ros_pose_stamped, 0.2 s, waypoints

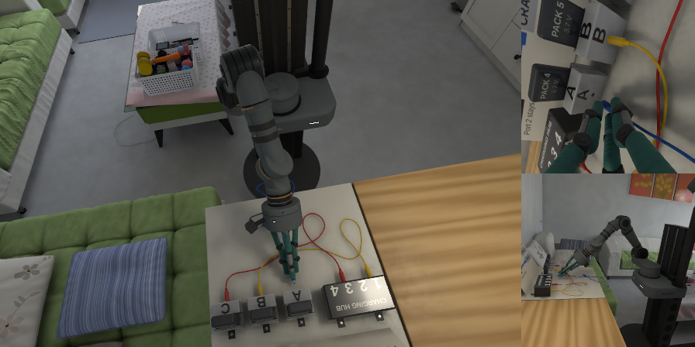R 650 -80 799, 72 0 -69, -34 -87 -35, 14. Base. Camera 790 -115 1582, -50 0 -86, 15 99 -9
pose: {position: {x: 0.6499, y: -0.0805, z: 0.7991}, orientation: {x: -0.890, y: 0.234, z: -0.378, w: 0.100}}
gripper: {position: 0.0138}
base: {forward: 0.0000, left: 0.0000, turn_left: 0.000}

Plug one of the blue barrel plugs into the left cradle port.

pose: {position: {x: 0.6621, y: -0.0803, z: 0.7991}, orientation: {x: -0.884, y: 0.256, z: -0.381, w: 0.089}}
gripper: {position: 0.0000}
base: {forward: -0.0002, left: 0.0000, turn_left: 0.000}
